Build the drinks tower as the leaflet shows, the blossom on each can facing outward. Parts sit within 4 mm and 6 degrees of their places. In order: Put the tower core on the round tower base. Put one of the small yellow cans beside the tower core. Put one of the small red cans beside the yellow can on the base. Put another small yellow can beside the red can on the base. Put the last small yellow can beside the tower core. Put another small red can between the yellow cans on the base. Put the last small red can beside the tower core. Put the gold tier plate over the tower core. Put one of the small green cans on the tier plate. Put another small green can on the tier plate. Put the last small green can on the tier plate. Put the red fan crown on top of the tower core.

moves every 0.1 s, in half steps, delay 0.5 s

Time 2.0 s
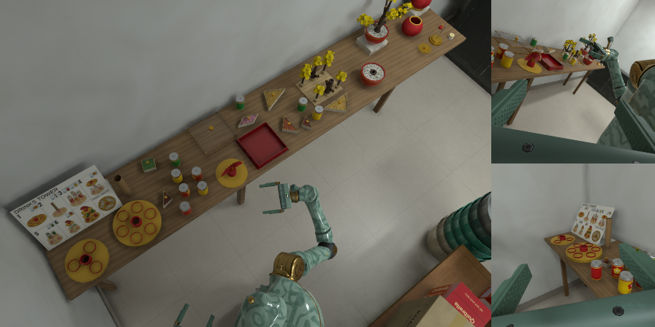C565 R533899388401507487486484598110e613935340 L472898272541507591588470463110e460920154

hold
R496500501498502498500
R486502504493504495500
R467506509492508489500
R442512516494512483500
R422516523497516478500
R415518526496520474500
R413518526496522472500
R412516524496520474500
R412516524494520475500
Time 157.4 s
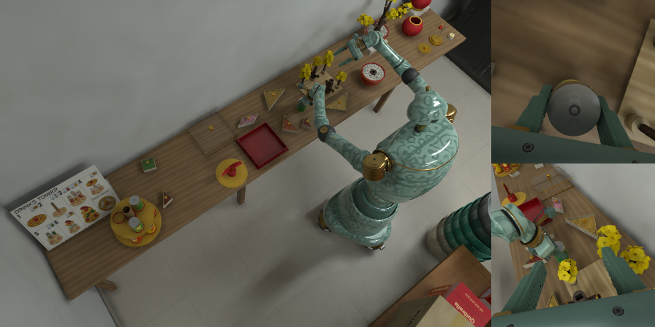C565 R645909599420555476471500596070e742903569 L605972569477594525574500567052e621913483

L502498498
hold
hold
hold
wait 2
L502496500
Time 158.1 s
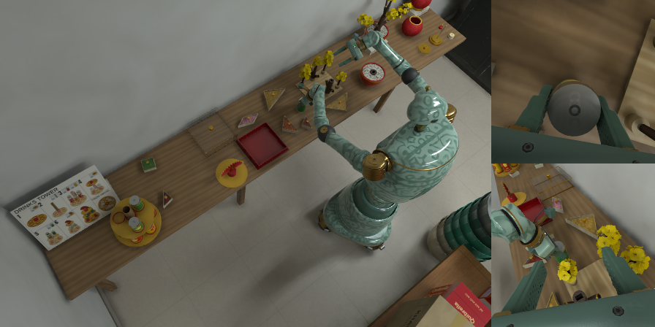C565 R645909599420555476471500596070e742903569 L605972569477594525574500567052e621913483

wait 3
L498476498502500500492
L495456493
L481452478500498500500
L465456462500494500500
L448454445500488500500
L438452430500484500500
L433452422500482500500
L433456420500480500500
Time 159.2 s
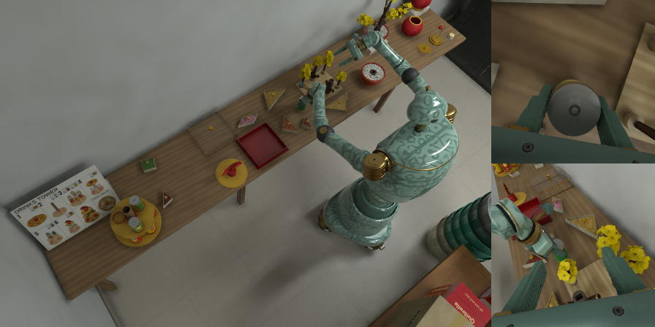C565 R645909599420555476471500596070e742903569 L605967568477594526574500567052e619912482

L430460419498478500500
L428466419498478500500
L424472420500480500500
L424478418500480500500
L427482421500482500500
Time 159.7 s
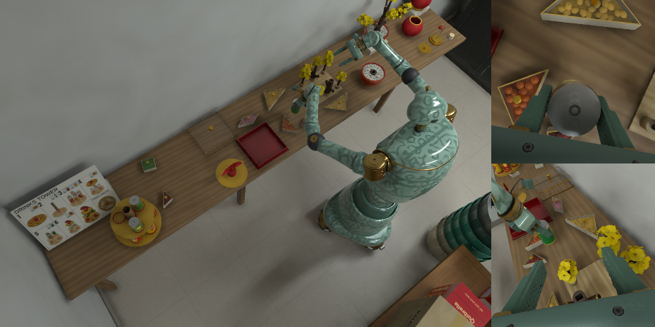C565 R645909599420555476471500596070e742903569 L591955553474594523567500575052e605911468

L434486430498484500500
L450488442498488500500
L463488455500490500500
L482492474
hold
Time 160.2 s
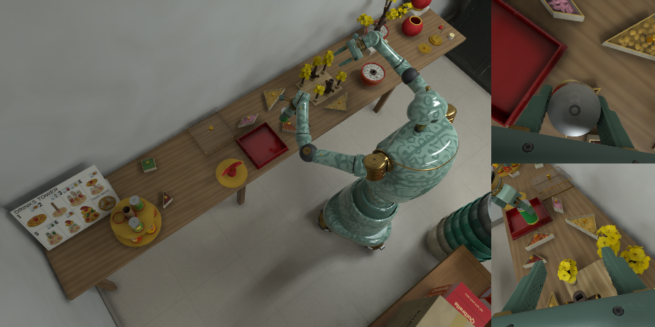C565 R645909599420555476471500596070e742903569 L574948534471594518553500585052e594907451

hold
hold
hold
hold
B500503500
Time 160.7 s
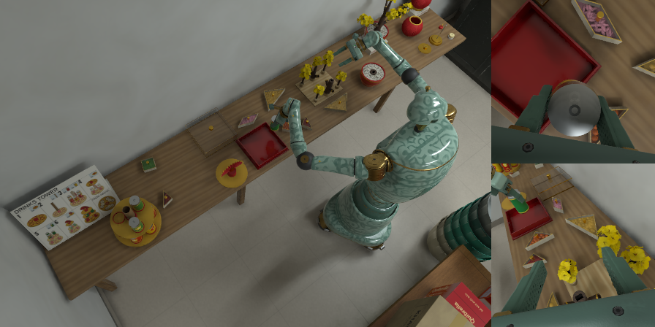C565 R645909599420555476471500596070e742903569 L559945518469594515542500591052e590905440

B501509500
B502515500
B502521500
B503527500
B504533499
B504538499
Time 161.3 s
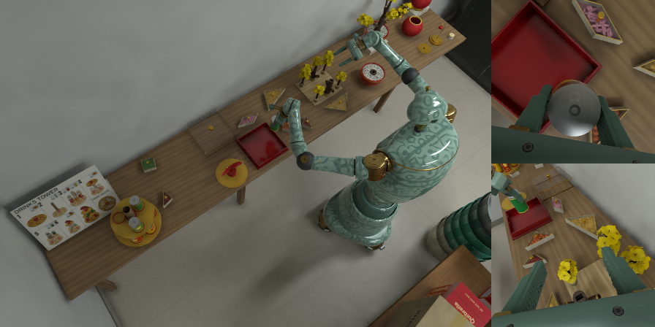C565 R645909599420555476471500596070e742903569 L559945518469594514542500591052e590905440

B505543500
B505548500
B506553500
B506557500
B507560500
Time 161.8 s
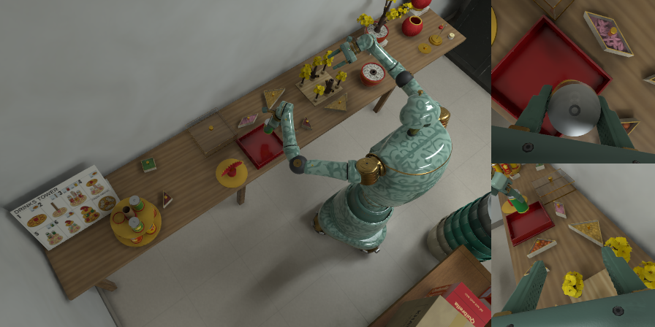C565 R634909593420555476471500596070e731903563 L548945512469594514542500591052e579905434

B507563499
B507565499
B507568500
B507570500
B508571500
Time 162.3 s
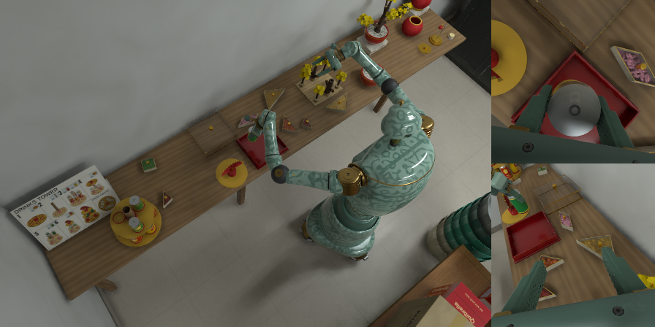C565 R610909579420555476471500596070e708903549 L525945499469594514542500591052e556905421

B508571500
B508571500
B508570499
B508569499
B507567500
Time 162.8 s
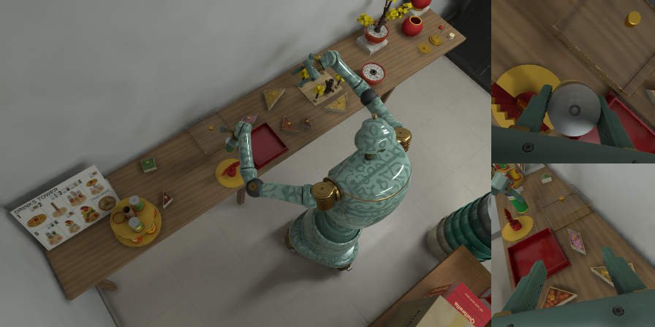C565 R580909561420555476472500596070e677903531 L494945481469594514542500591052e525905403

B507566500
B507563500
B507559499
B506556499
B505552500
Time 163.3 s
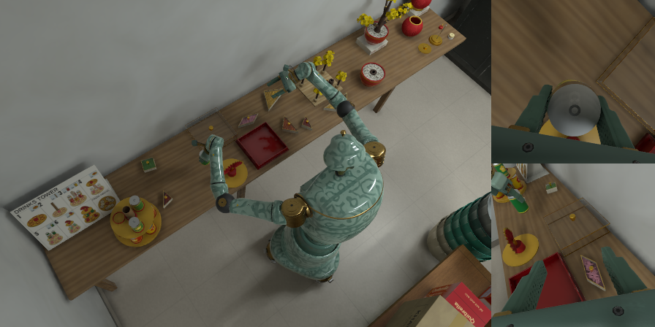C565 R546909542420555476472500596070e643903512 L460945462469594515543500590052e491905384

B505547500
B505542500
B504537500
B503532500
B503526500
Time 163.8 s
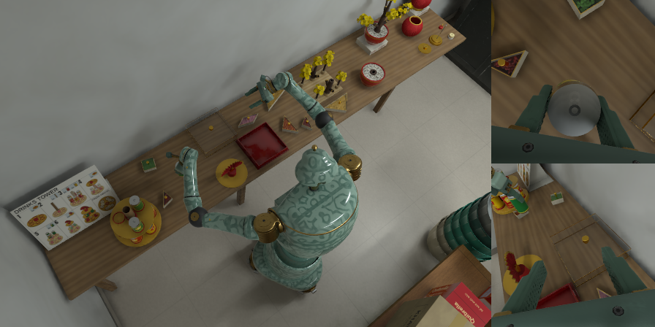C565 R517909526420555477472500596070e614903495 L431945446469594515543500590052e462905367

B502520500
B502514500
B501508500
hold
hold
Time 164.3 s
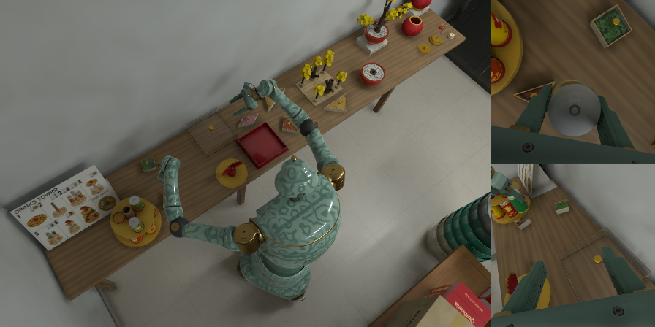C565 R498909515420555477472500596070e595903484 L412945434469594515543500590052e443905356

hold
hold
hold
L481490495
L456480490500498500500
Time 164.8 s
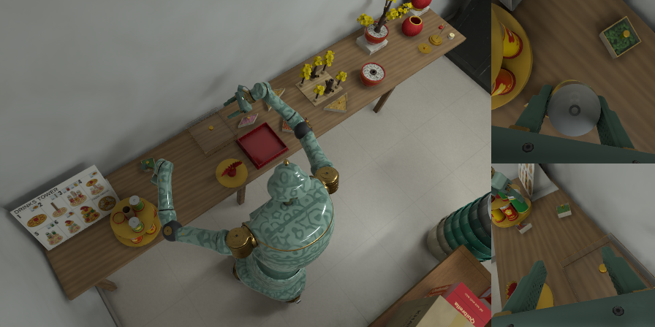C565 R492909511420555477472500596070e589903480 L406945431469594515543500590052e437905353

L433474481500492500500
L420470473500488500500
L412470464500484502500
L411472456500482502500
L414478445500482502500
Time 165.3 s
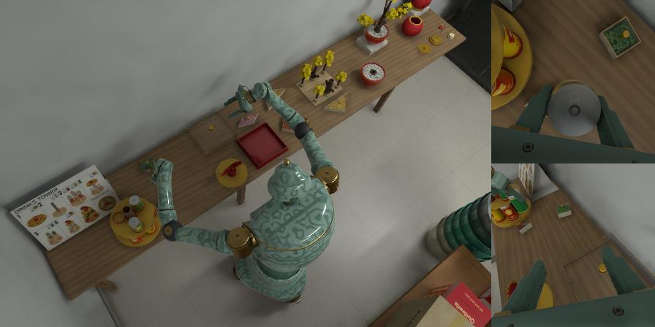C565 R492909511420555477472500596070e590903481 L405944431469594514543500590052e437905353

L422482434500480502500
L429486423500480502500
L438490414500480500500
L447496408500478500500
L457500405500478502500
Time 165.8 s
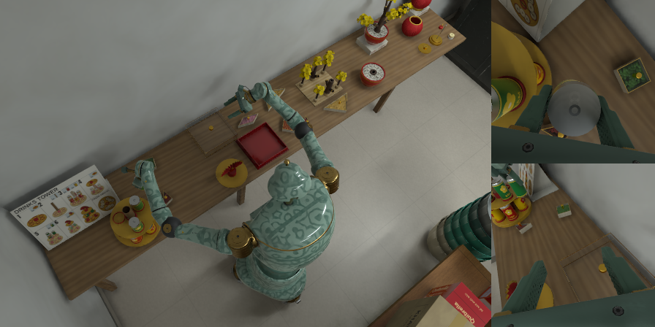C565 R492909511420555477472500596070e590903481 L383938423468594511532500595052e436899356

L471504405500484502500
L484504413500490500500
L492504428500494500500
L499504448498496500500
L502502473
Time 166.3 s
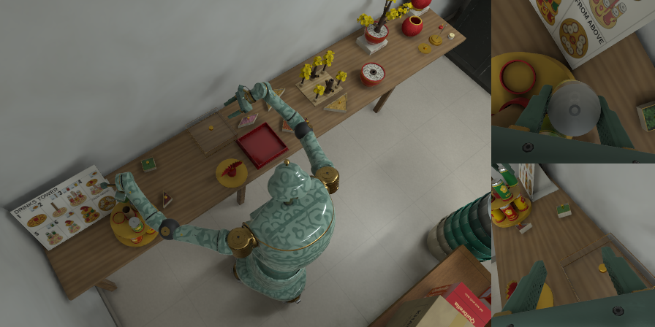C565 R492909511420555477472500596070e590903481 L366935405467594506516500599052e434895351

hold
L502498500
hold
L502498498502500500505
L502504502500502500500
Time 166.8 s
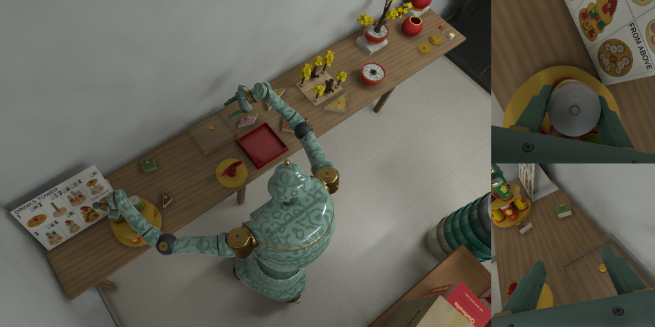C565 R492909511420555477472500596070e590903481 L359937382466594501504500600052e433897336

L503510504
L503514504500502500500
L502514502
L502512500
L500510500
hold
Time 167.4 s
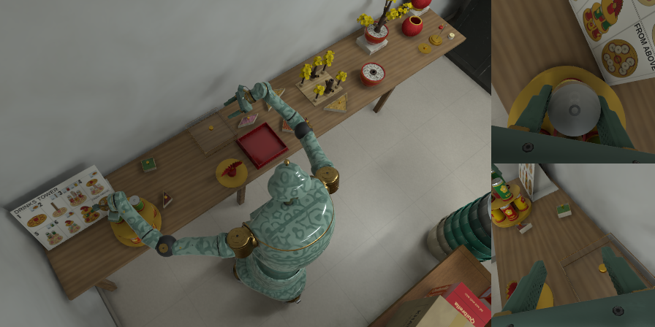C565 R492909511420555477472500596070e590903481 L360938381466594501504500600052e433897335

hold
hold
L502500498500500500518
hold
hold
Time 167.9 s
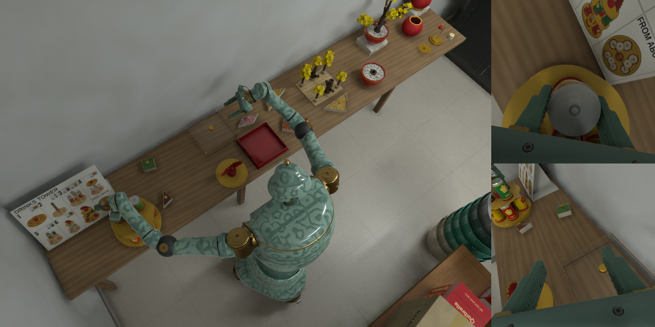C565 R492909511420555477472500596070e590903481 L360942382466594502505500600052e434899335

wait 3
L508472499
L516444498
L532424498501502504500e497474466
L545418504501504510500e500474454
L558426522502510518500
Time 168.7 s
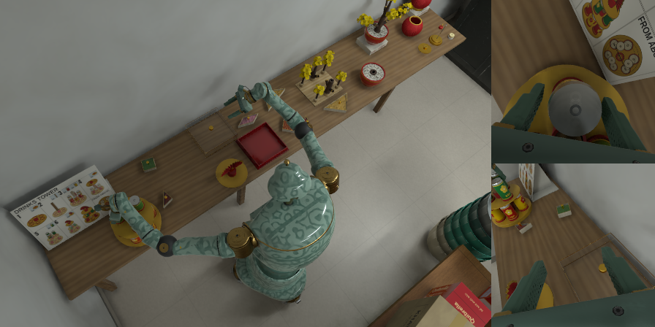C565 R492909511420555477472500596070e590903481 L360942382466594501505500600070e434899335

L569438543504516526500
L576456556504518532500
L581474560505520534500
L585494559506520531500
L585512559508520531500
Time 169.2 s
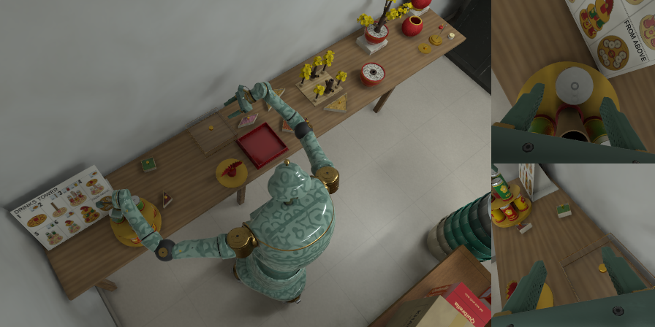C565 R492909511420555476472500596070e590902480 L365930382464593502506500600070e433894328

L581534558510520531500
L576554552510520531500
L569568545510518527500
L558570538509514521500
L544562526506510515500
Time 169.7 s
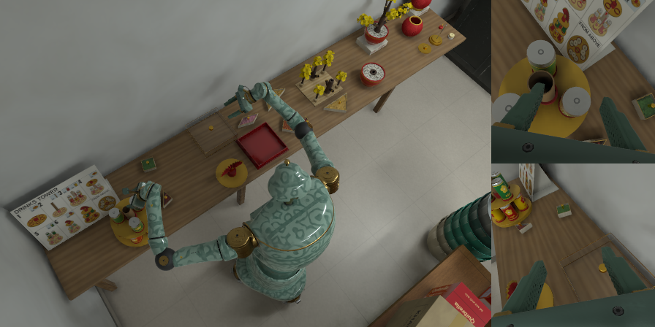C565 R493909511420555476472500596070e590902480 L387918396439578514523500597070e434894320

L532548514503506510500
L517526504
hold
hold
hold
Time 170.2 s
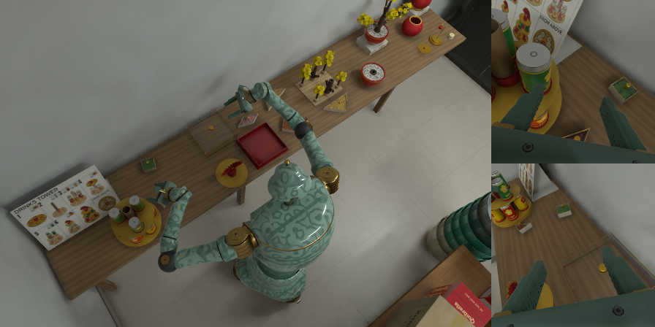C565 R493909511420555477472500596070e590902480 L406932409425558531538499592070e436904320

B496500500
B483501499
B469502499
B460502499
B462502499
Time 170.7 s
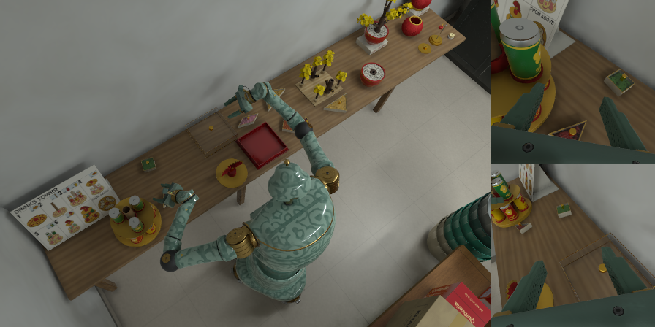C565 R493909511420555477472500596070e590902480 L410939410423554534540500591070e437908321

B475501499
hold
hold
hold
hold
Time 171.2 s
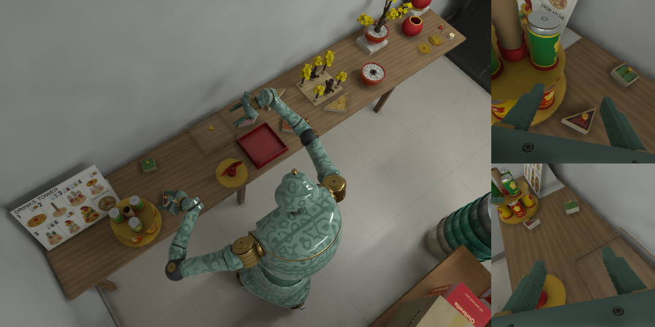C565 R501909499420555477472500596070e596902471 L418939399423554534541500591070e443907311

hold
hold
hold
hold
hold
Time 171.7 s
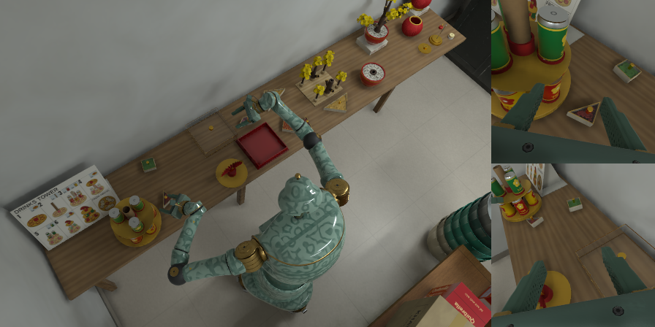C565 R503909497420555477472500596070e600903466 L419939397424555534541500591070e447908307

R494488485500506502500 L524506511500506500497
R484476470499512506500 L548516526500512500500
R475464453497518510500 L570524539500518500500
R472456443498522512500 L583528547500522500500
R469450438498524514500 L590532552500522500500
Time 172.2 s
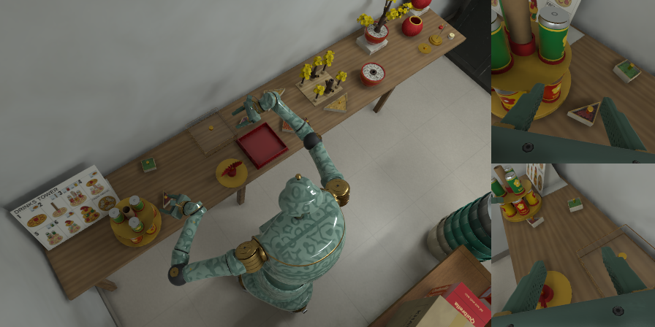C565 R503909497420555477472500596070e600902466 L420939396424554534541500591070e447907306

R467448434498524514500 L594534556500522498500
R469452438498522514500 L594532556500522498500
R472458445498520512500e478514489 L594532556500522500500
R478466457499516510500e476510489 L594532556500522500500
R483472468499512506500 L595530558500522500500
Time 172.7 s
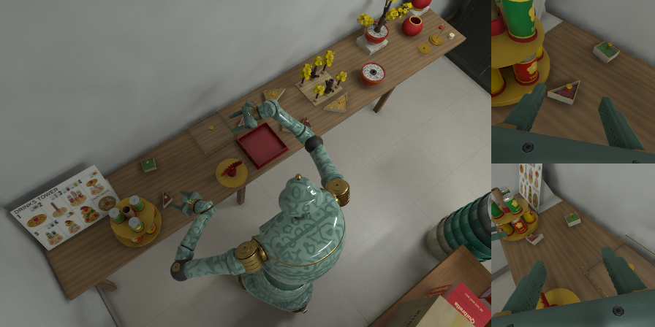C565 R497901486413548489487499599070e602908465 L436944405429555545554500584067e448913312

R494486483501506504500 L594532556500522500500
R499494494500502502500 L596532553500522500500e528526559
L594532554500522498500e530522556
L594532554500524498500e534520554
L596536551500526500500e535518552
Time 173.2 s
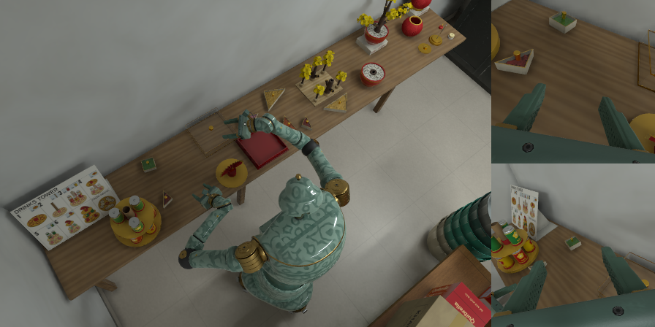C565 R490891473408539504504500600070e598912462 L459953419439555557568500573067e454925326

L593536548500524500500e535516550
L585534545500522500500
L570532539500520500500
L545528532500514498500
L524522527500508498500
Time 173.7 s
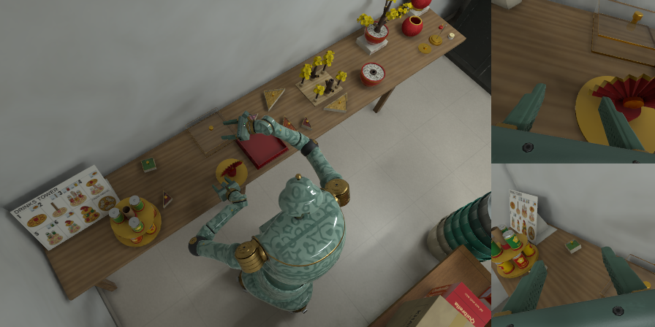C565 R489889471407537507507500600070e597912462 L487962435453556569583500556067e463933342

L508514515
L501504504500502500500
hold
hold
hold
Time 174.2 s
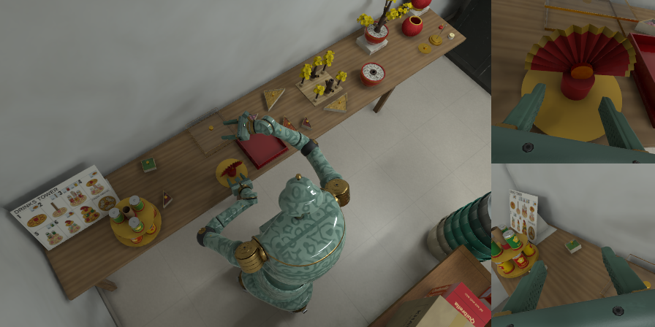C565 R489889471407537507507500600070e597912462 L505971446465556576591500542067e472936354

hold
L495518509
L487536522
L481538537
L480526545
L481516541
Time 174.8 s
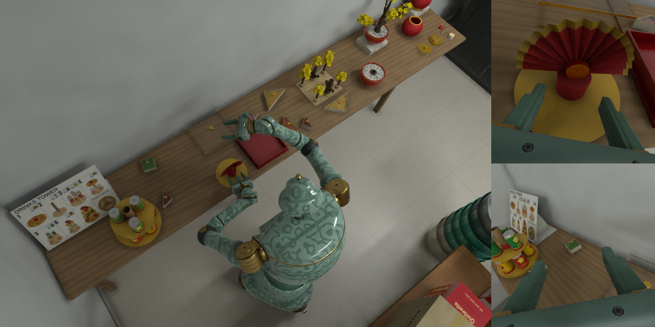C565 R489889471407537507507500600070e597912462 L506972447466556576591500540067e472936355

L486508528
L494502513
hold
hold
L500498500500500500480
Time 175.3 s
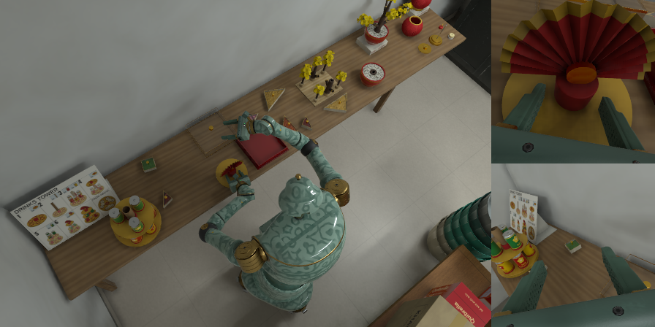C565 R489889471407537507507500600070e597912462 L502980455466556576591500541067e474935359

hold
hold
hold
hold
L502500498500500500496
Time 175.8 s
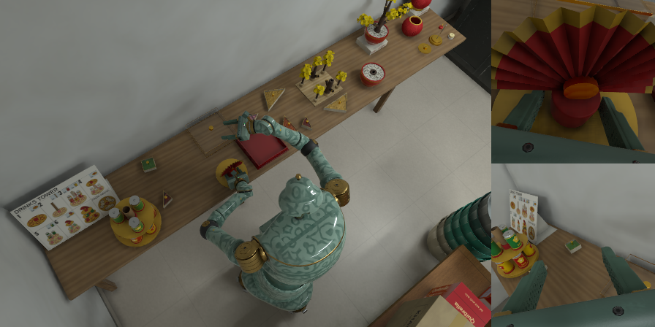C565 R489889471407537507507500600070e597912462 L500981459466556576591500541067e475934361

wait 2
L500500500
L500496500500500500504
L498478498
L492456497
L472446488
L452444476
L435438467e440460462
L426432460
L421430456
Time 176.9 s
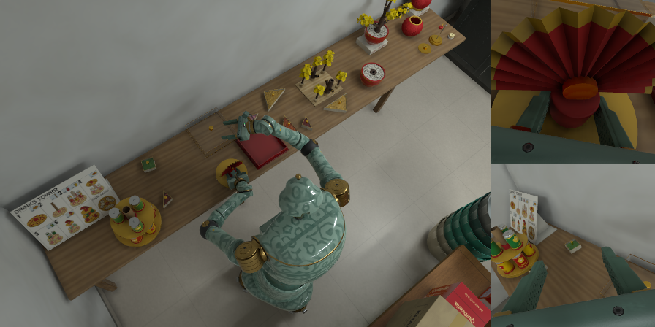C565 R489889471407537507507500600070e597912462 L500979459466556576591500541051e475934361

L419430455
L419432455
L417434455
L415434455
L415434457
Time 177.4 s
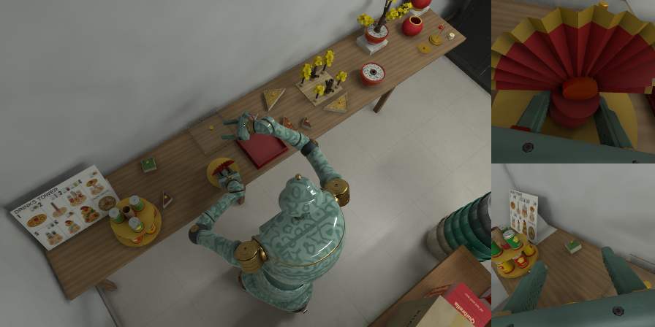C565 R489889471407537507507500600070e597912462 L487964452467556576591500540051e461925353

L415436457
L415436457
L413434457
L415436457500498500500
L417434457
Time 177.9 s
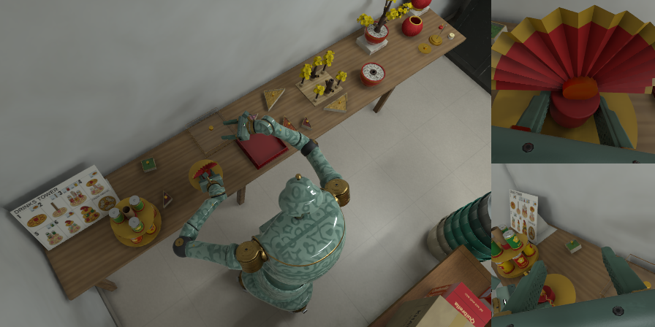C565 R489889471407537507507500600070e597912462 L464946440467556576592500540051e448910335

L417434457
L420434459
L426442462
L441452468
L456464476
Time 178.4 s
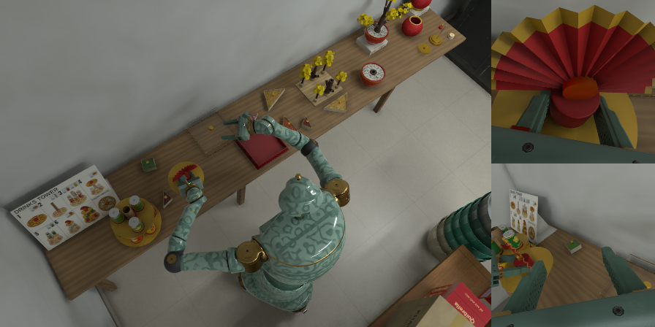C565 R489889471407537507507500600070e597912462 L441929429466556576591500541051e443896316

L478480487
L493494495
hold
hold
hold
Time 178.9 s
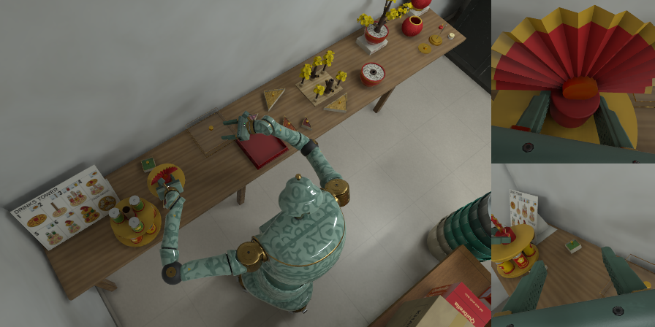C565 R489889470407537507507500600070e597912462 L421913419466556576591500541051e444888305

hold
hold
L502500500
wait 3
B500503500
B500510500
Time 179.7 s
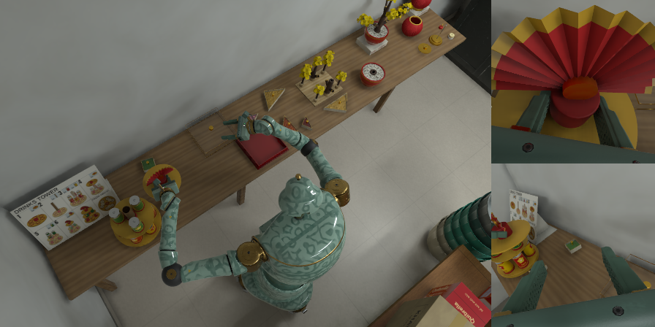C565 R489889471407537507507500600070e597912462 L418911417466556576591500541051e444887304

B500520500
B500531500
B499541500
B499547500
B499551501
